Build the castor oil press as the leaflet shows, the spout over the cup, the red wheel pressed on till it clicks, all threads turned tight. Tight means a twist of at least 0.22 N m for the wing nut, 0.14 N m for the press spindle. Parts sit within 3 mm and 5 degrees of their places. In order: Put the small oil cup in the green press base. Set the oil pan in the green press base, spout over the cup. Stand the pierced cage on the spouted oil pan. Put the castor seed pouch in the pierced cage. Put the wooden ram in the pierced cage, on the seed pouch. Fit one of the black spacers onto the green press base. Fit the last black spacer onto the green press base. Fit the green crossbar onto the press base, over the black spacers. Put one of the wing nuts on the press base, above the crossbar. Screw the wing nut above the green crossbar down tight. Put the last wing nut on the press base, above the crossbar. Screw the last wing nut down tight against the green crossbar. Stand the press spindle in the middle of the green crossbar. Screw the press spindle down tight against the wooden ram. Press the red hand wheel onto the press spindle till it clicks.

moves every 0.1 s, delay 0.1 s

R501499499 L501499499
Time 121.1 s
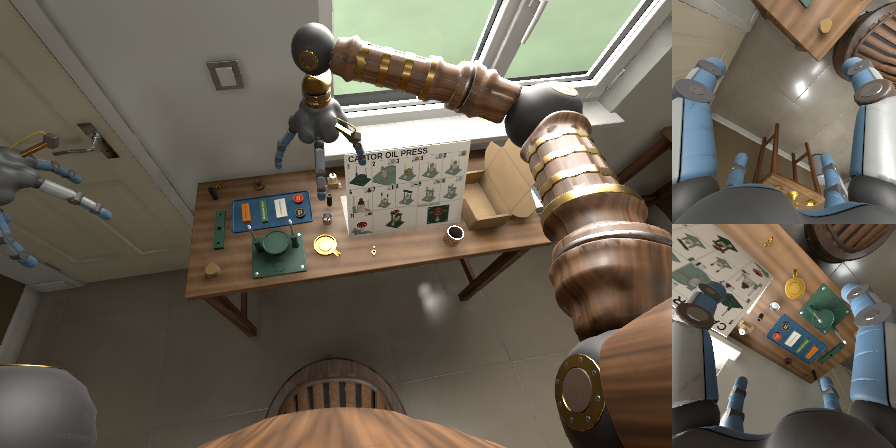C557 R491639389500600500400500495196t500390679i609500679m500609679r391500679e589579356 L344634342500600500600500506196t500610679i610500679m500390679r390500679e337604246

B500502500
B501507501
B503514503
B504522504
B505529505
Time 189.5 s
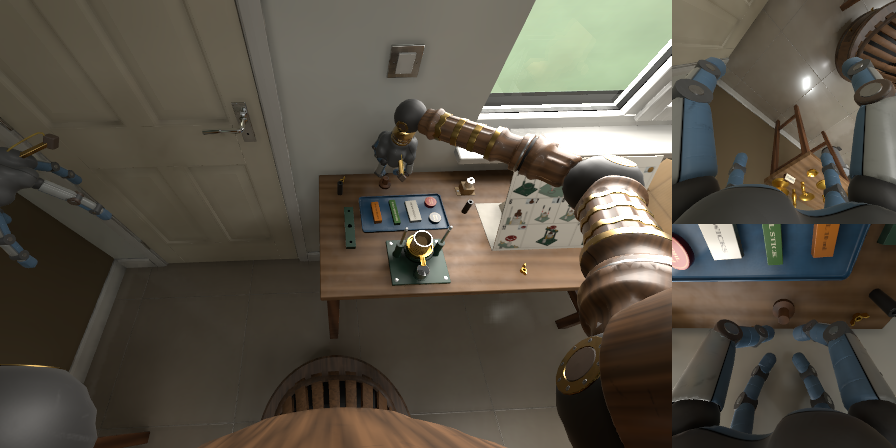C557 R547689431499595531426478564045t500467679i531500679m500532679r468500679e619603336 L343634342500600500600500506196t500610679i610500679m500390679r390500679e337604246

R501528499e491511501
R501522499
R501516499
R501507499
hold
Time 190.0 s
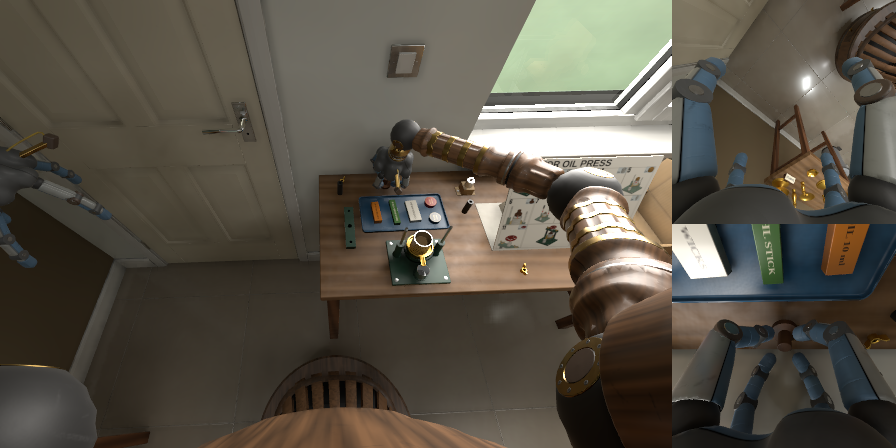C557 R547702431499595531426478564045t500467679i531500679m500532679r468500679e617608335 L343634342500600500600500506196t500610679i610500679m500390679r390500679e337604246

R500499499
hold
Rt500504500i497500500m500497500r503500500
Rt500506500i495500500m500494500r505500500
Rt500506500i495500500r505500500
Rt500506500i495500500m500494500r506500500
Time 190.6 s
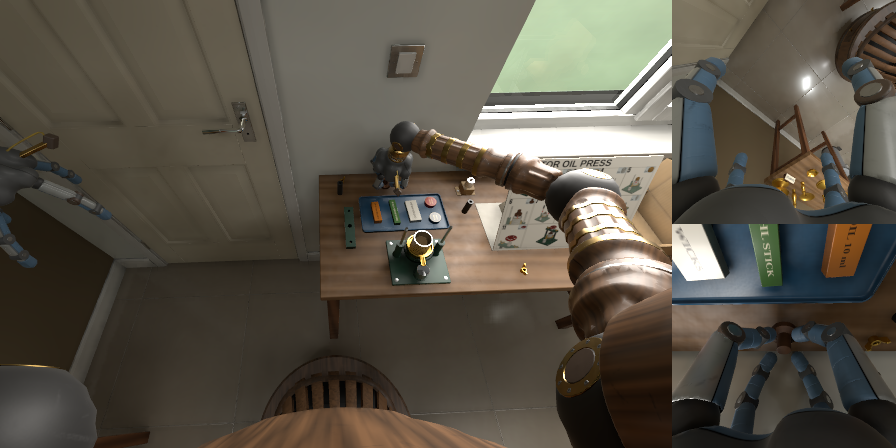C557 R547702431499595531426478564035t500473679i528500679m500527679r472500679e617608335 L343634342500600500600500506196t500610679i610500679m500390679r390500679e337604246

Rt500506500i495500500m500494500r506500500
Rt500506500i495500500m500494500r506500500
Rt500506500i494500500m500494500r506500500
Rt500506499i494500499m500494499r506500499
Ri494500499m500496499r506500499
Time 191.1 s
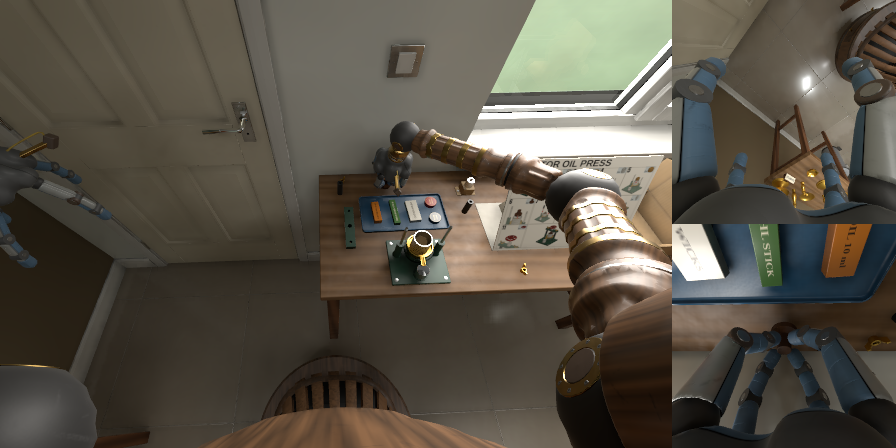C557 R547702431499595531426478564020t500481680i520500679m500520680r480500680e617608335 L343634342500600500600500506196t500610679i610500679m500390679r390500679e337604246

Rt500502499i498500499r502500499
Rt500506497i493500497m500491496r507500496
Rt500510495i488500493m500485492r513500493
Rt500512493i485500491m499483490r516500491
hold
Rt500511494i486500492
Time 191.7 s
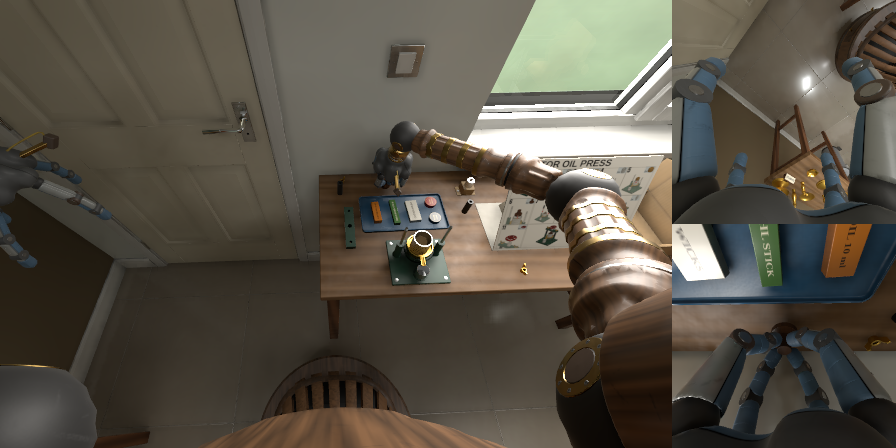C557 R547702431499595531426478564017t500483679i518500678m500519679r482500679e617608335 L343634342500600500600500506196t500610679i610500679m500390679r390500679e337604246

hold
Rm500484492
R501498499
R501488499
R502477497
R504471488
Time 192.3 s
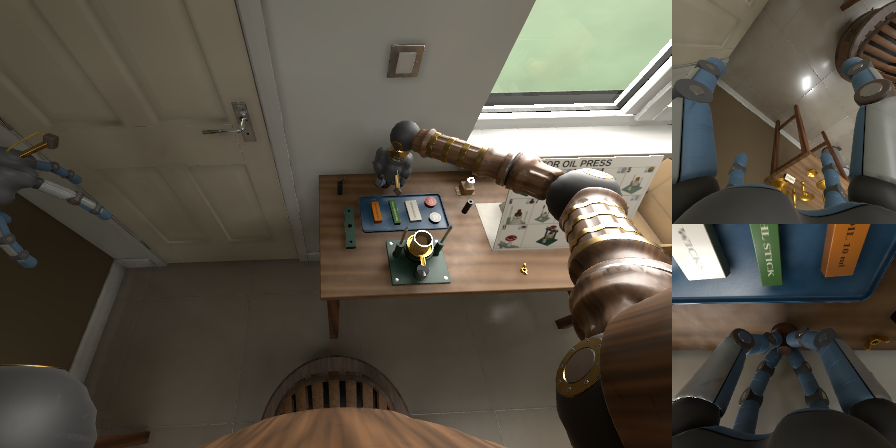C557 R547699431499595531426478564017t500483679i518500678m500519679r482500679e618606335 L343634342500600500600500506196t500610679i610500679m500390679r390500679e337604246

R507471477499500499500e518486494
R509473466e524486489
R511476458e527491483
R512478454498500500500e527493480
R512480454e525493480
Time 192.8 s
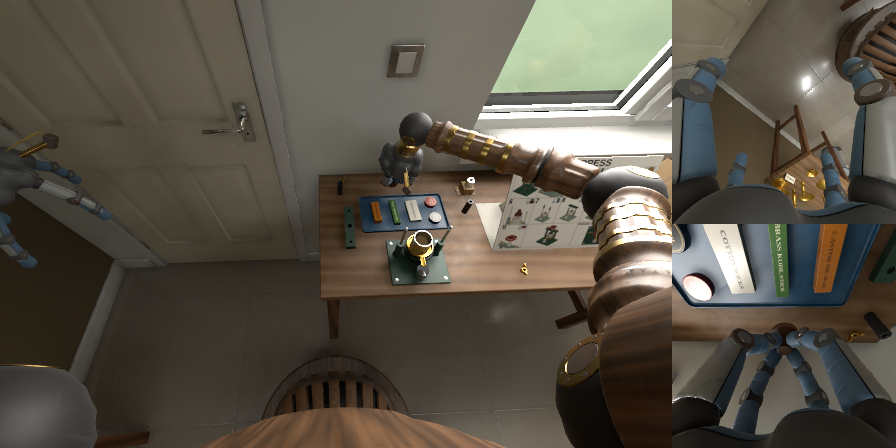C557 R551684415499595531426479564017t500483679i518500678m500519679r482500679e633600326 L343634342500600500600500506196t500610679i610500679m500390679r390500679e337604246

R512481454498500500500e524492480
R513482453497500499500
R513482453
R512483453
R513483452498500500500e520491477
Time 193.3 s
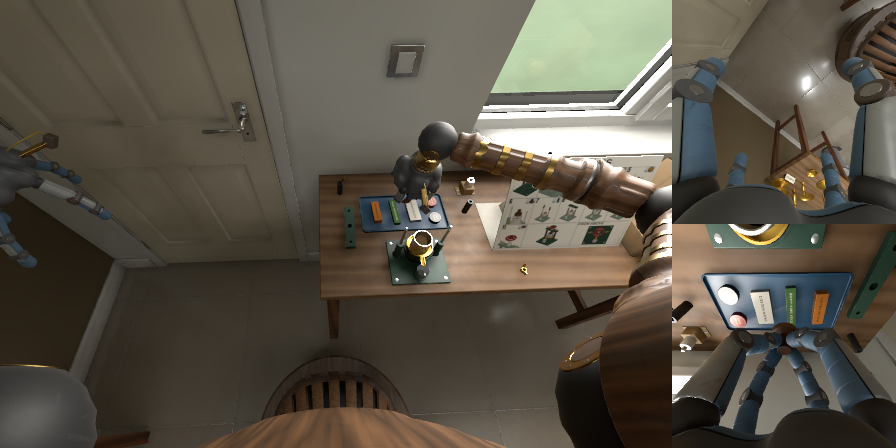C557 R557674390500596529426481564017t500483679i518500678m500519679r482500679e647597313 L343634342500600500600500506196t500610679i610500679m500390679r390500679e337604246

R513484452497500499500e519490478
R512485454e517491478
R511488457e515493478
R510492461498500500500e513495479
R509497466e510498481
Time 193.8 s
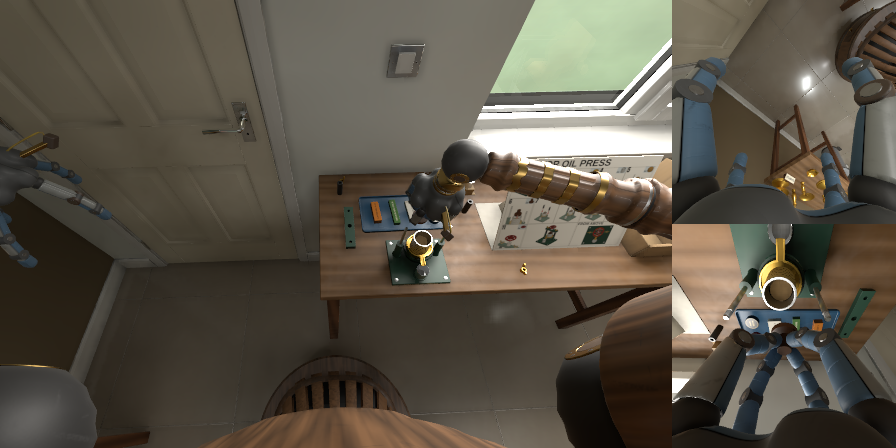C557 R563666366501596527426483565017t500483679i518500678m500519679r482500679e657592300 L343634342500600500600500505196t500610679i610500679m500390679r390500679e337604247

R506506477e504502488
R503515489
R502516496499500500500
R501512498
R501505499
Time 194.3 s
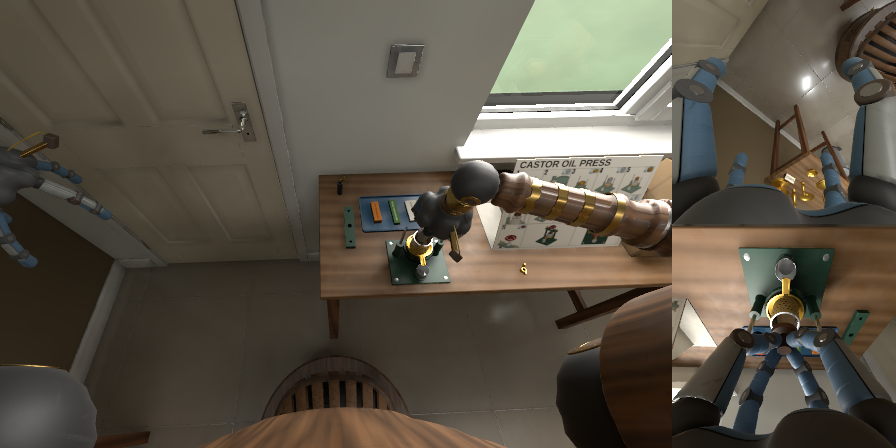C557 R565671358501597525426484565017t500483679i518500678m500519679r482500679e658595295 L343634342500600500600500506196t500610679i610500679m500390679r390500679e337604247

hold
hold
hold
R500502499i487499493r514501492
R500505499500501501500
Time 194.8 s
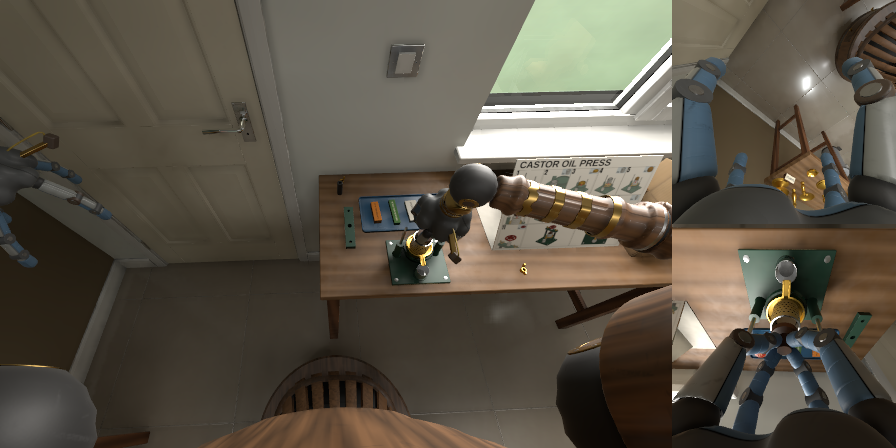C557 R565672358501597525426484565017t500483679i518500678m500519679r482500679e658596295 L343634342500600500600500506196t500610679i610500679m500390679r390500679e337604247

R501509499
R501511499500500501500
R501512499
R501511499
R500509499
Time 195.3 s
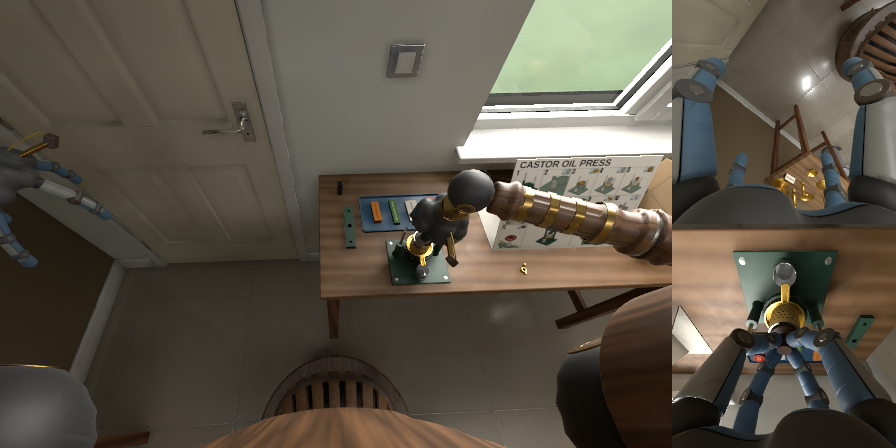C557 R565678358500597525426483565017t500483679i518500678m501519679r482500678e658599293 L343634342500600500600500506196t500610679i610500679m500390679r390500679e337604247

R500506500
hold
R501500499
hold
hold
Rt500508496i490500495m499488494r510501495
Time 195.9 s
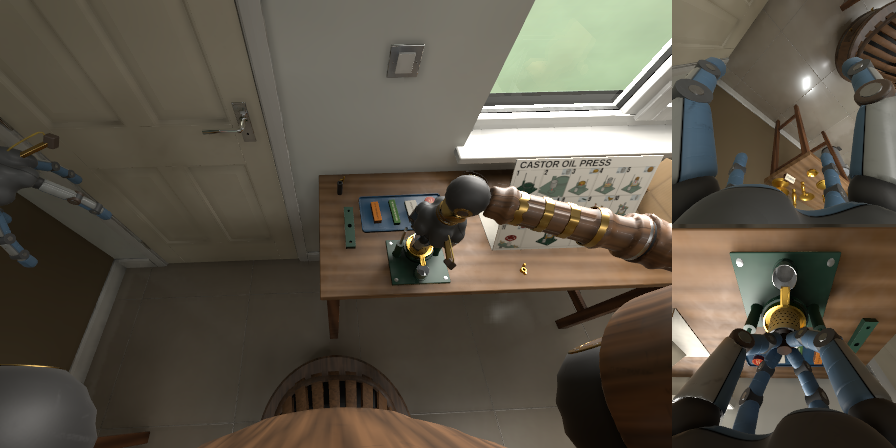C557 R565680358500597525426483565017t500482679i519500678m501519679r482500678e657600293 L343634342500600500600500506196t500610679i610500679m500390679r390500679e337604247

Rt500503498i496500498m500496498r504500498
Rt500499500i501500500m500501500r499500500
Rt500499500i501500500m500501500r499500500
R501500499t500498500i502500500m500502500r498500500
Rt500498500i502500500m500502500
Rt500494499i506500499m500505499r495500499
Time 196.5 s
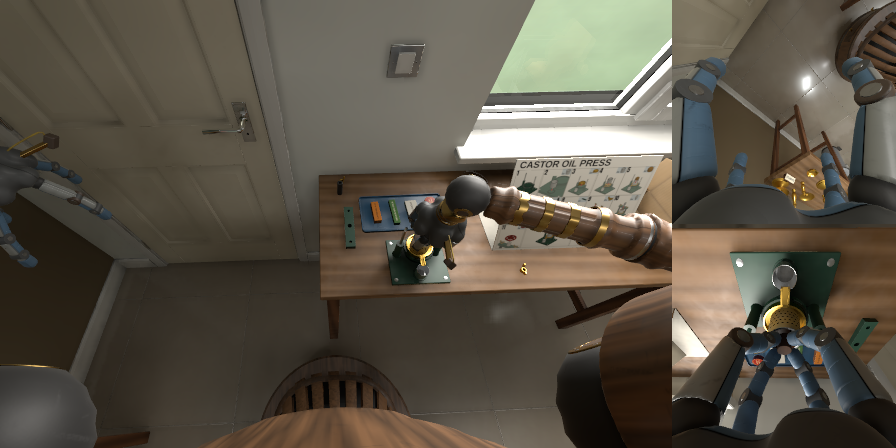C557 R565680358500597525426483565022t500480679i521500679m501521680r479500679e657600293 L343634342500600500600500506196t500610679i610500679m500390679r390500679e337604247

Rt500494500i506500500m500506500r494500500
Rt500494500i504500500m500504500
Rt500495501
Rt500495501
Ri502501501
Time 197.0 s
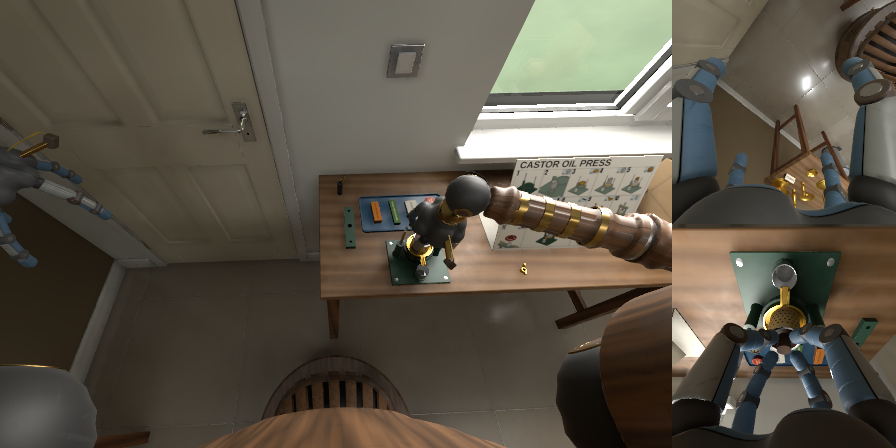C557 R565680358500597525426483565032t500475678i525500678m501526679r474500679e657600293 L343634342500600500600500506196t500610679i610500679m500390679r390500679e337604247

Rt500496502
Rt500496502
hold
R501498499t500492502i506500501m499503500r497500500
R500487500t500490502i508500501m499505500r496500500
R498474502499500500500t500490502i505500501r496500500
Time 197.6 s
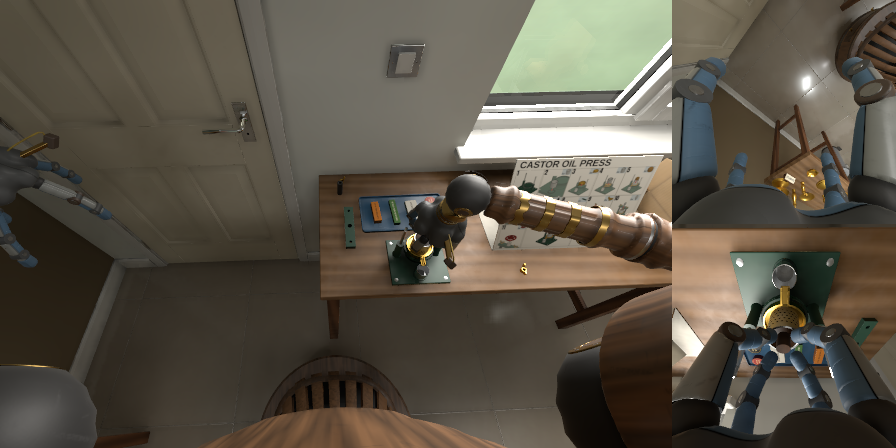C557 R565678358500597525426483565041t500468680i530500679m500529679r471500679e657599293 L343634342500600500600500506196t500610679i610500679m500390679r390500679e337604247

R491466510498500500500t500499500i501500500
R481467520497500500500t500503499m500501500e487483538
R472476529496500500500t500504499
R467485536496500500500t500503499
R464493538496500500500
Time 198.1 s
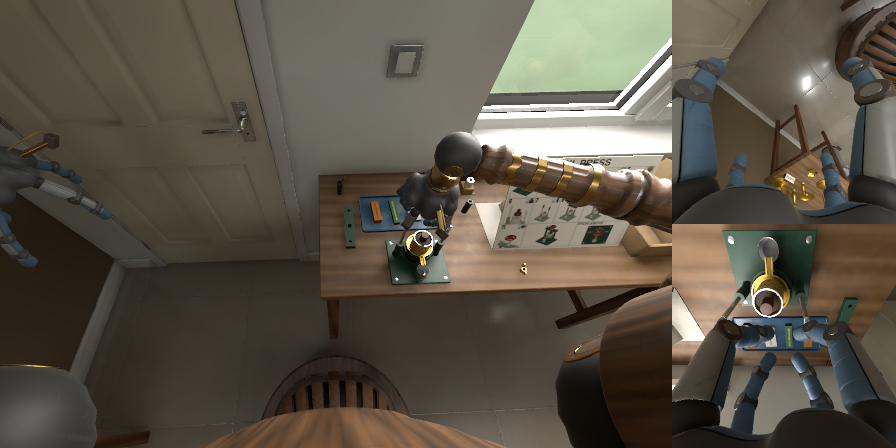C557 R553663370500598519426488566043t500468679i532500679m500531679r469500679e648592313 L343634342500600500600500505196t500610679i610500679m500390679r390500679e337604247

R464499538496500500500
R464503538497500501500e461500541
R465505538497500501500e460498538
R465507538497500500500
R465508538498500500500
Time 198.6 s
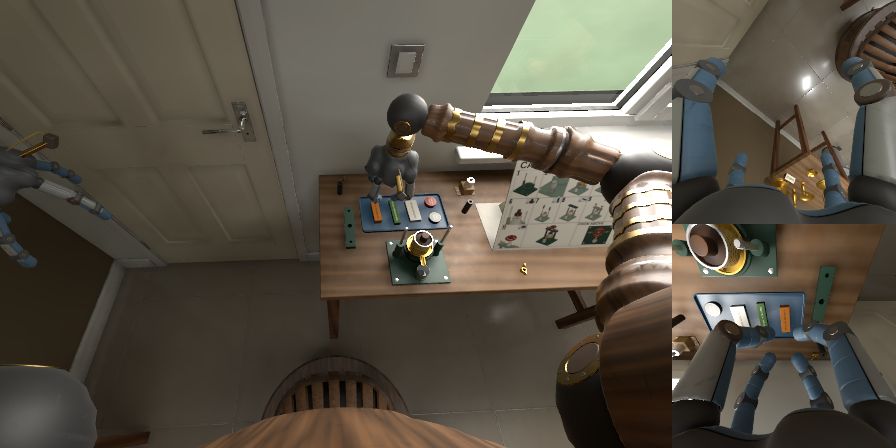C557 R533665391500600510426494567043t500469679i532500679m500531679r469500679e625592336 L343634342500600500600500506196t500610679i610500679m500390679r390500679e337604246

R465509537498500501500
R466509538498499501500
R467510537498500500500e451499525
R468511535498500500500e450497523
R471512532498500500500
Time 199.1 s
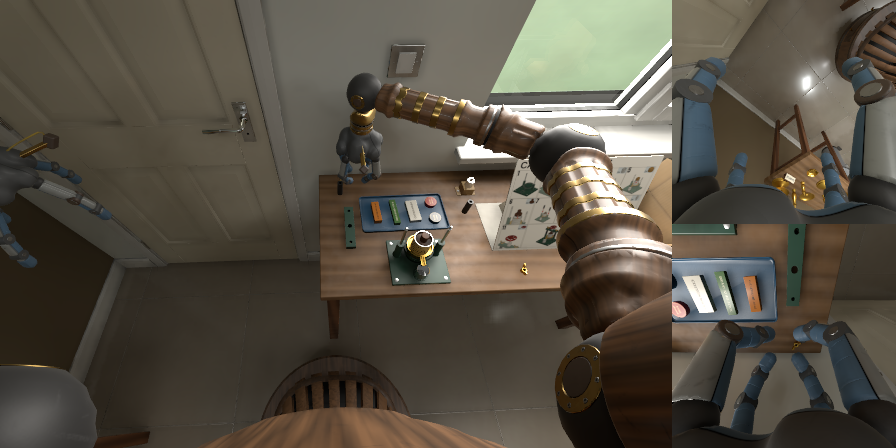C557 R513671411500600503426499567043t500469679i532500679m500531679r469500679e599592350 L343634342500600500600500506196t500610679i610500679m500390679r390500679e337604246

R476513528499500501500
R483516520499500501500
R491518512
R498518505
R502514501
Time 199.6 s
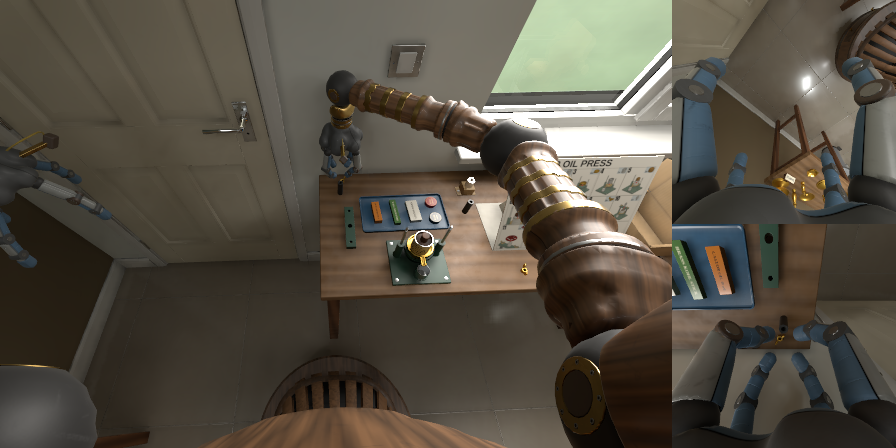C557 R505680421500600499426501567043t500469679i532500679m500531679r469500679e584596353 L344634342500600500600500506196t500610679i610500679m500390679r390500679e337604246

R502508499
hold
hold
hold
R502513500e492504501
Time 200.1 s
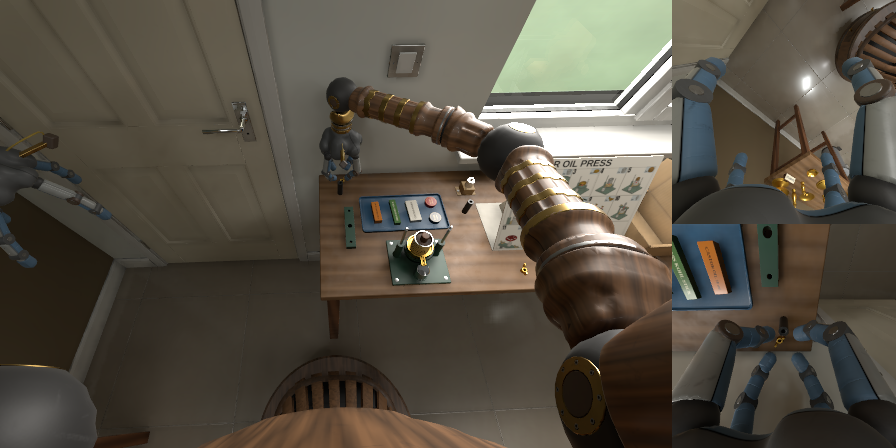C557 R505682421500600500426500567043t500469679i532500679m500531679r469500679e584597353 L343634342500600500600500506196t500610679i610500679m500390679r390500679e337604246

R502528500e489510499
R501532499500500500500
R501527499
R501521498
R501515499
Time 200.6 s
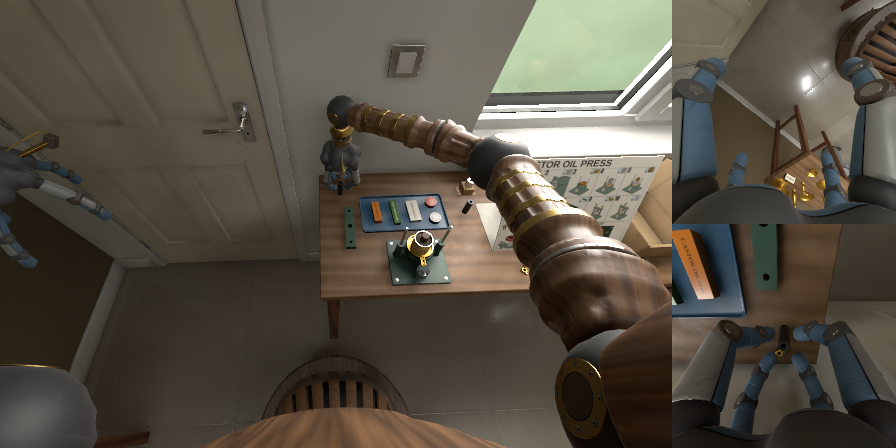C557 R505697421500600500426500567043t500469679i532500679m500531679r469500679e580603351 L343634342500600500600500505196t500610679i610500679m500390679r390500679e337604246

R501508499
hold
hold
hold
Rt500505500i494500500m500494500r505500500
hold
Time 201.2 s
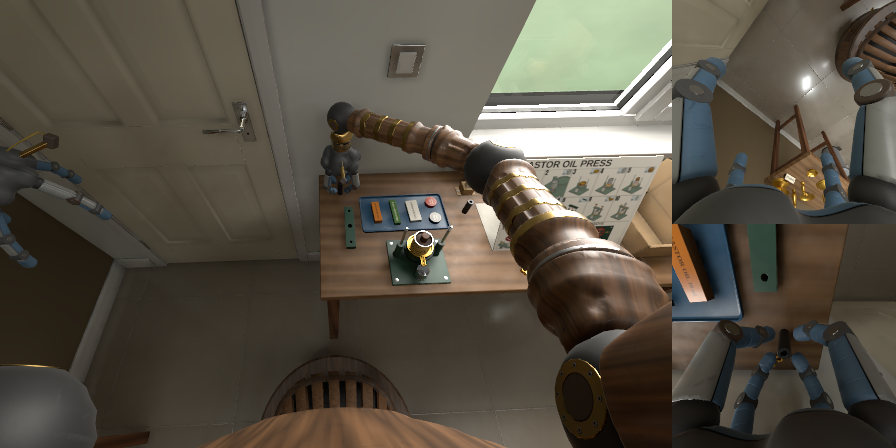C557 R505699421500600500426500567040t500470679i531500679m500530679r470500679e579605351 L343634342500600500600500506196t500610679i610500679m500390679r390500679e337604246

Rt500505500i494500500m500494500r505500500
Rt500505500i494500499m500494499r505500500
Rt500505500i494500499m500494499r505500500
Rt500505500i494500500m500494500r506500500
Rt500505500i495500500m500495500r506500500
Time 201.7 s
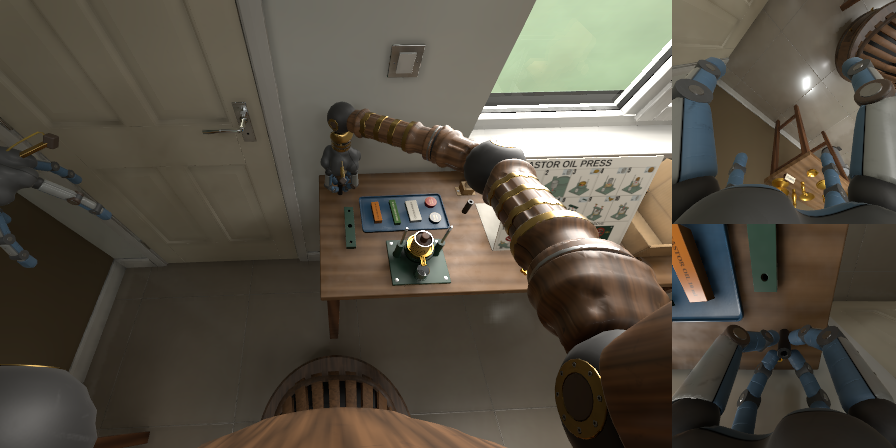C557 R505699421500600500426500567022t500479679i521500679m500521679r478500679e579605351 L343634342500600500600500506196t500610679i610500679m500390679r390500679e337604246

Rt500505500i495500500m500495500r506500500
Rt500505500i494500500m500494500r506500500
Rt500500499i499500500m500499500
Rt500504497i493500496m500493496r507500496
Rt500508495i488500492m500488492r512500492
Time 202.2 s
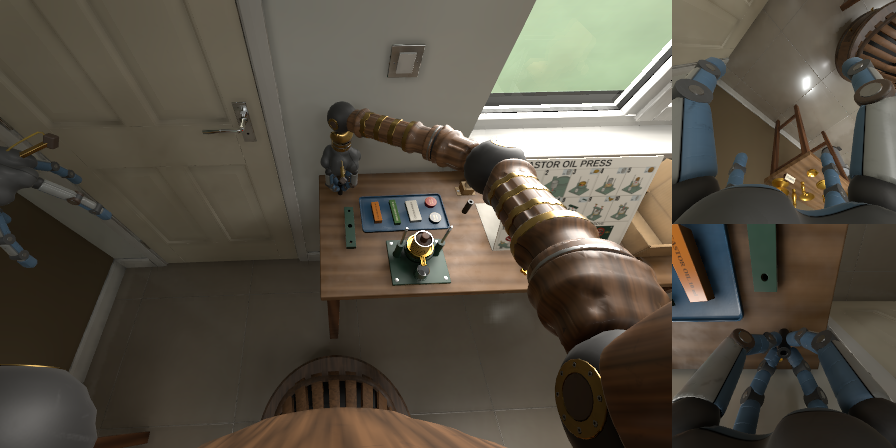C557 R505699421500600500426500567016t500482679i518500680m500518680r483500680e579605351 L343634342500600500600500506196t500610679i610500679m500390679r390500679e337604246

Ri488500493m500489493r511500493
hold
Rt500507497m500490495
hold
hold
R501487499
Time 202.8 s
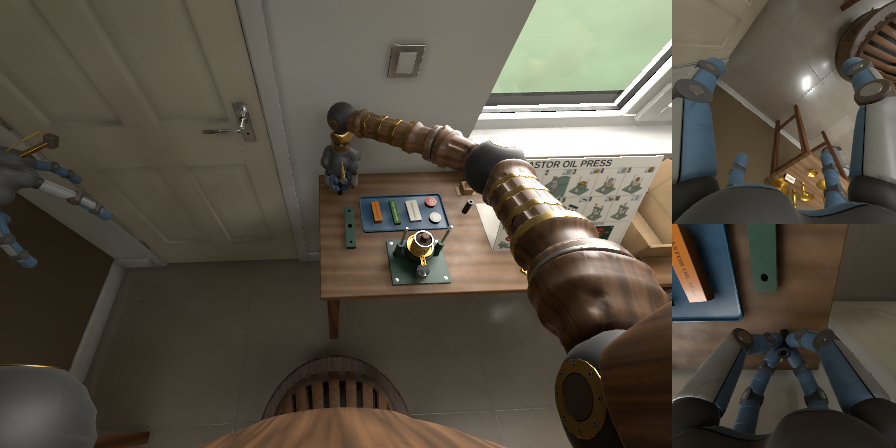C557 R505700421500600500426500567015t500483679i517500679m500517679r483500679e579605351 L343634342500600500600500506196t500610679i610500679m500390679r390500679e337604246

R502474497e505487504
R509467489e517485503
R516465479t500507496i488499494m500488494r512501494e528488499
R522466470499500500500t500508496i486499493m500487493r513501493e536490494
R525467465t500509495i485499492m500485492r515500492e539490491
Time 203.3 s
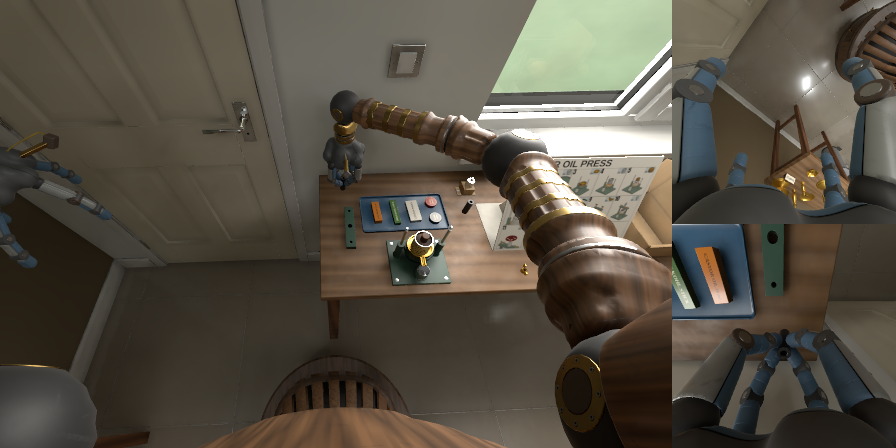C557 R509685415500600501426500567014t500483678i518500679m500517679r483500679e594598350 L344634342500600500600500506196t500610679i610500679m500390679r390500679e337604246

R527469462i485499491
R527471461
R528472461498500499500m499486492r514501492
R528472460e534490485
R528472460e533489484
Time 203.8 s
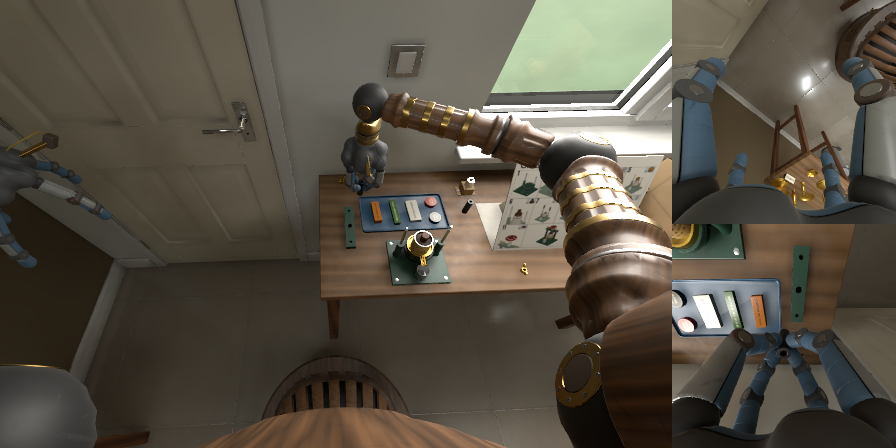C557 R523669395501600500426500567014t500483678i517500679m500517679r483500679e616593342 L343633342500600500600500506196t500610679i610500679m500390679r390500679e337604246

R528473460e532490482
R529474460e531490481
R529474460498500499500
R528475461
R526477462
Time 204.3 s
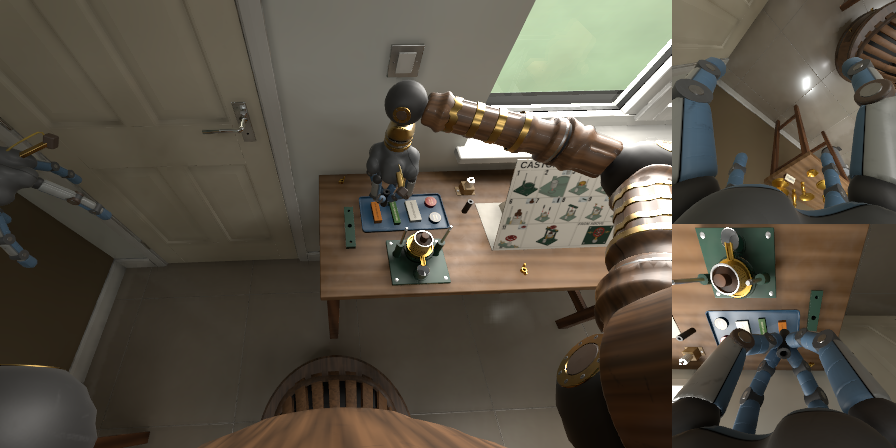C557 R538654373502600500426501567014t500483678i517500679m500517679r483500679e634588330 L343633342500600500600500506196t500610679i610500679m500390679r390500679e337604246

R525481465
R522487470e520493481
R515499479
R509511487
R504515494
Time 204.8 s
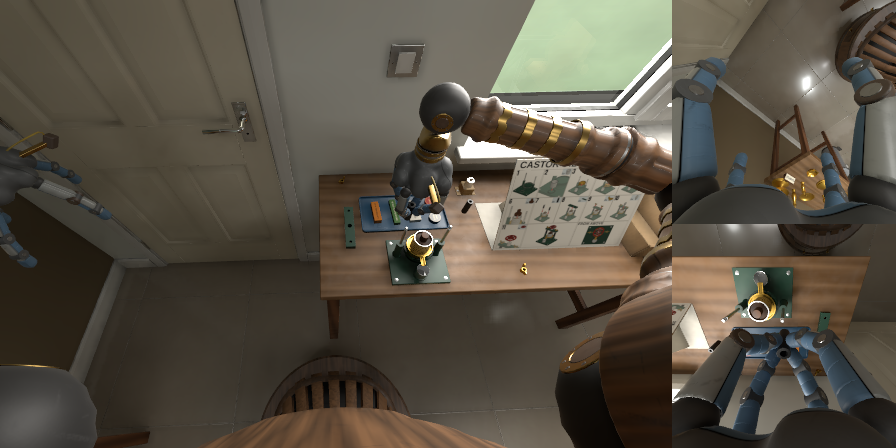C557 R549649359502600499426502567014t500483678i517500679m500517679r483500679e644588320 L343633342500600500600500506196t500610679i610500679m500390679r390500679e337604247

R502512498
R501506499
hold
hold
hold
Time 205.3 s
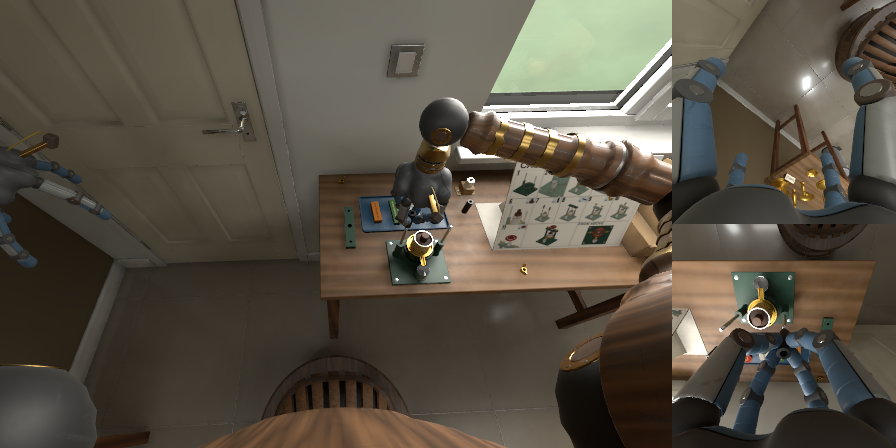C557 R549654358502600499426502567014t500483678i517500679m500517679r483500679e644590319 L343634342500600500600500506196t500610679i610500679m500390679r390500679e337604246

R502502499500500499500
R502504499
R501506499500500499500
R501507499
R501507499
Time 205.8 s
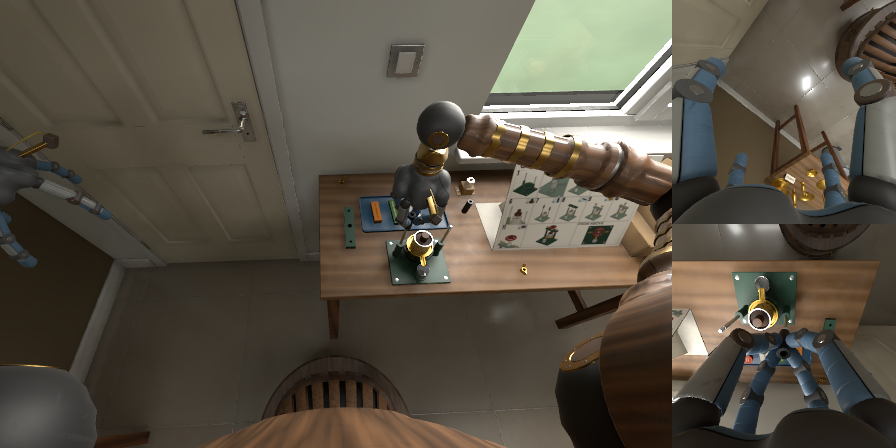C557 R550656358504600498426504567014t500483678i517500679m500517679r483500679e644591320 L343634342500600500600500506196t500610679i610500679m500390679r390500679e337604246

R501505499
hold
hold
hold
R501503499
R501506499
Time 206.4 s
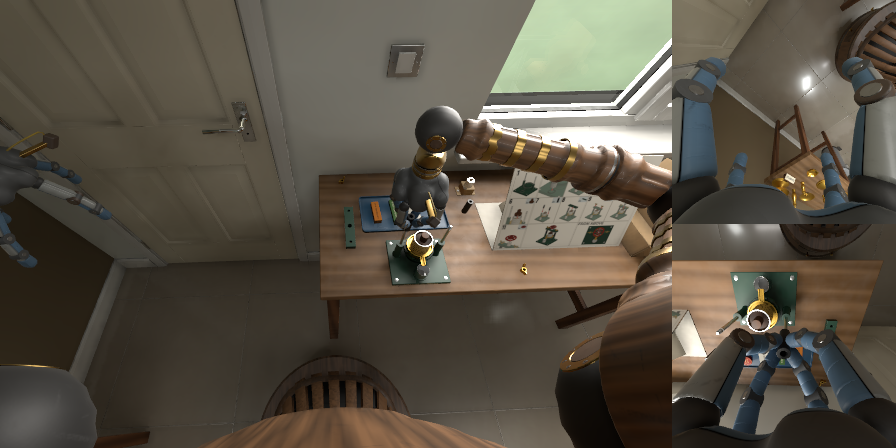C557 R550658358504600498426504567014t500483678i517500679m500517679r483500679e644592319 L343634342500600500600500506196t500610679i610500679m500390679r390500679e337604247

R501506499
R501504499i486498492
R501502498
hold
hold
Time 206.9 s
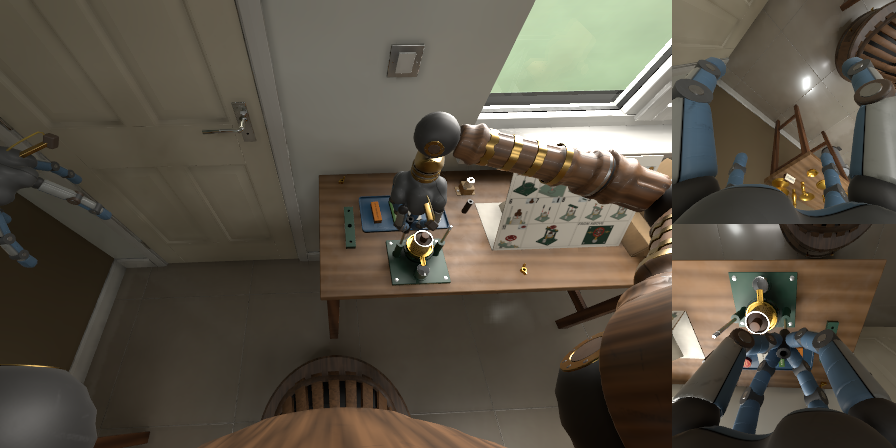C557 R550661358504600498426504567014t500483678i517500679m500516678r483500679e644593319 L343634342500600500600500506196t500610679i610500679m500390679r390500679e337604246

hold
R501511500
R501523500e498509498
R501528499e498511497
R501527499
R501523499
